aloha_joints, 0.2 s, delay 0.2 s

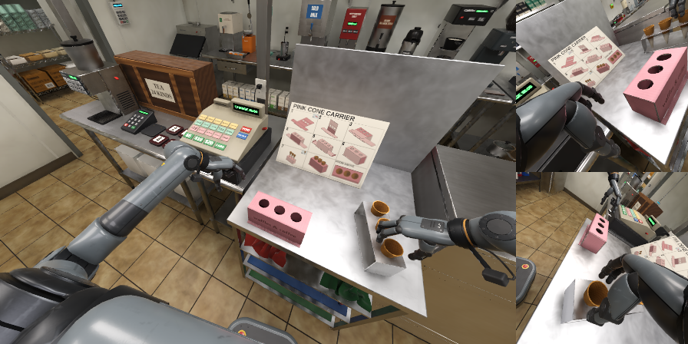R joints 24 102 -43 125 119 -38 -48, 438 -300 1014, -1 0 -100, 43 90 -1, 65, tips 17 7 124, 27 87 125, 6 88 124, -13 40 67. L joints 4 48 -6 117 67 -64 -12, 533 248 1013, 3 -19 -98, -77 62 -14, 56, tips 17 3 123, 28 -95 125, 6 -44 75, -13 -41 66. Torso joints 774. Base. Camera 128 22 1530, 67 20 -72, 28 -96 0
[0.064, 0.833, -0.105, 2.043, 1.174, -1.116, -0.216, 0.58, 0.017, 0.003, 0.123, 0.028, -0.095, 0.125, 0.006, -0.044, 0.075, -0.013, -0.041, 0.066, 0.421, 1.785, -0.755, 2.184, 2.075, -0.659, -0.840, 0.67, 0.017, 0.007, 0.124, 0.027, 0.087, 0.125, 0.006, 0.088, 0.124, -0.013, 0.040, 0.067, 0.774, 0.000, 0.000, 0.000]

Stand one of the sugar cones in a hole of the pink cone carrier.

[0.064, 0.833, -0.106, 2.042, 1.174, -1.116, -0.216, 0.58, 0.017, 0.003, 0.123, 0.028, -0.094, 0.125, 0.006, -0.044, 0.074, -0.013, -0.041, 0.066, 0.401, 1.741, -0.781, 2.167, 2.018, -0.636, -0.836, 0.51, 0.017, 0.016, 0.124, 0.026, 0.077, 0.125, 0.006, 0.077, 0.124, -0.013, 0.040, 0.067, 0.774, 0.000, 0.000, 0.000]
